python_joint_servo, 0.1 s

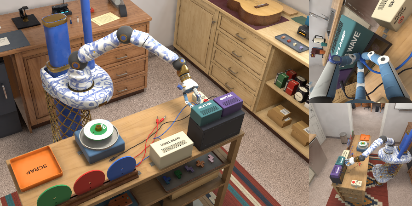R joints -43 49 -8 70 -63 40 -84, 701 311 182, 81 -18 -56, -54 13 -83, 6, tips 0 -10 144, 10 6 145, -9 6 144. Torso joints 542. Base. Camera 1575 -841 1385, -55 53 -64, 66 75 5
arm.servo_j([-0.742, 0.854, -0.137, 1.229, -1.096, 0.695, -1.473])
arm.gripper.move(0.006)
arm.move_thumb(0.000, -0.010, 0.144)
arm.move_index(0.010, 0.006, 0.145)
arm.move_middle(-0.009, 0.006, 0.144)
torso.move(0.542)
base.move(0.000, 0.000, 0.000)

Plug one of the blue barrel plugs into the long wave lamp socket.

arm.servo_j([-0.732, 0.866, -0.133, 1.209, -1.091, 0.695, -1.486])
arm.gripper.move(0.025)
arm.move_thumb(-0.001, 0.002, 0.138)
arm.move_index(-0.029, -0.007, 0.110)
arm.move_middle(0.030, -0.009, 0.107)
